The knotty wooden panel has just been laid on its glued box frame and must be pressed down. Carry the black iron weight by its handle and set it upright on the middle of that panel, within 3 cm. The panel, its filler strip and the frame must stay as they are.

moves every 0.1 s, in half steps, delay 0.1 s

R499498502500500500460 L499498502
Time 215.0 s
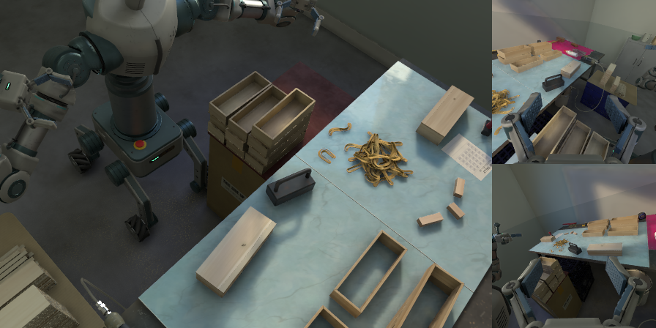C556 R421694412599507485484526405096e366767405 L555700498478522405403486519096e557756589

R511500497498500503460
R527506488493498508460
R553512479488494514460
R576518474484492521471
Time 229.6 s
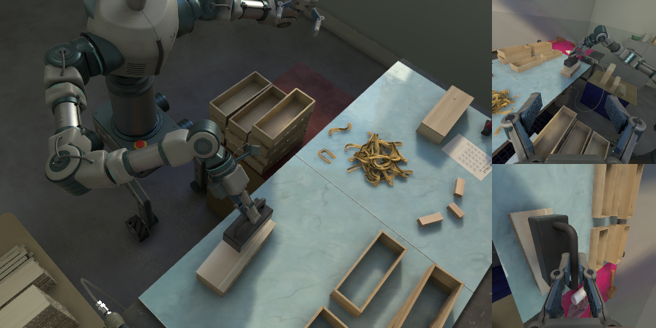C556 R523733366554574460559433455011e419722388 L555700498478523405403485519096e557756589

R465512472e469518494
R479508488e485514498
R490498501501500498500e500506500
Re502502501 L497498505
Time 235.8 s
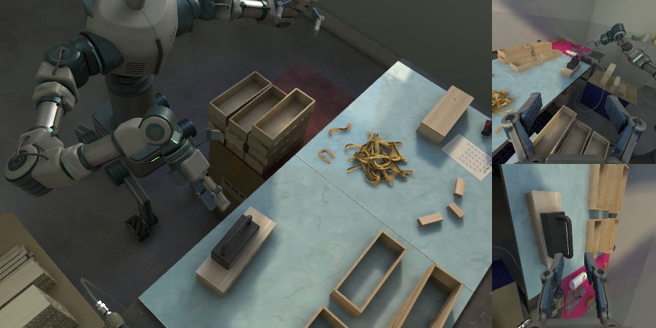C556 R506723372560568458555427460034e402721386 L555700498478522405403485519096e556756588

hold
hold
hold
hold
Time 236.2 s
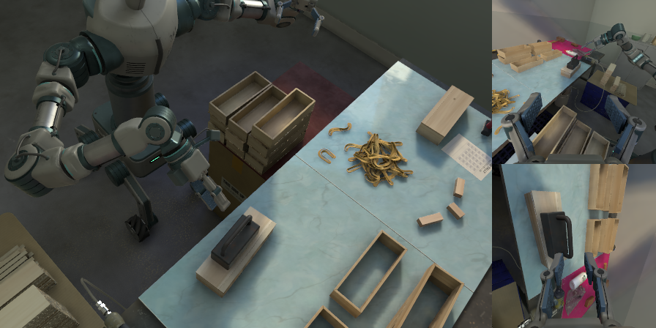C556 R506723372560568458555427460034e402721386 L555700498478522405403485519096e556756588

done
